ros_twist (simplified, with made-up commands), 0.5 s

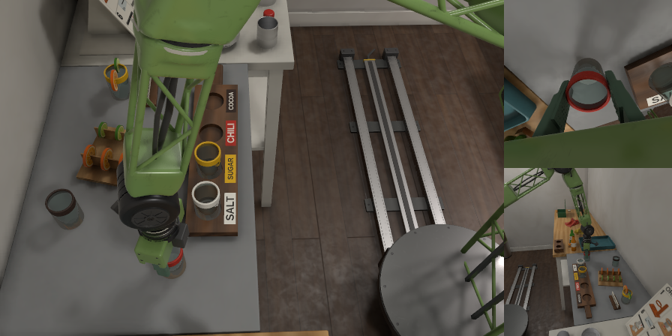R 798 221 44, 0 0 -100, -12 -99 0, 53. Base. Camera 618 567 881, 4 -56 -83, -100 -9 1

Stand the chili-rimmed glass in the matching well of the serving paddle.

twist: {linear: {x: -0.006, y: -0.068, z: 0.141}, angular: {x: 0.00, y: 0.00, z: 0.00}}
gripper: {position: 0.045}
cmd_vel: {linear: {x: 0.000, y: 0.000}, angular: {z: 0.000}}
